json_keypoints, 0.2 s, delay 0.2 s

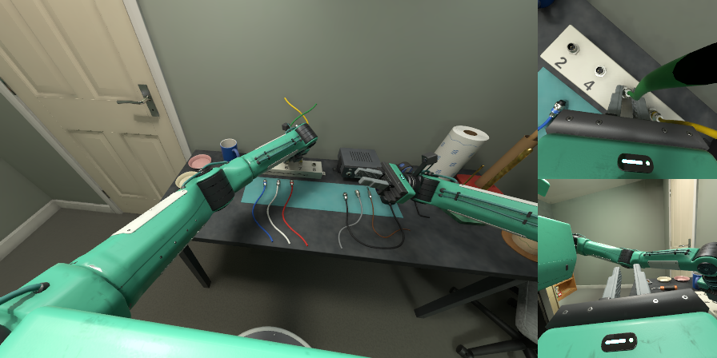R 529 -194 254, -17 95 28, 99 15 7, 22. L 821 9 62, 44 26 -86, 51 -86 0, 17. Camera 137 7 597, 71 9 -70, 12 -99 0
{"right": {"points": [548.7, -307.1, 220.7, 507.9, -196.8, 252.6, 549.6, -190.3, 255.3]}, "left": {"points": [768.3, -21.9, 165.7, 830.0, -7.3, 62.1, 811.0, 24.7, 62.0]}}

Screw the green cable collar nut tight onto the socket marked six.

{"right": {"points": [548.8, -306.9, 220.8, 508.0, -196.6, 252.6, 549.6, -190.1, 255.4]}, "left": {"points": [760.3, 17.0, 164.5, 818.7, -6.4, 60.9, 822.1, 27.7, 60.7]}}
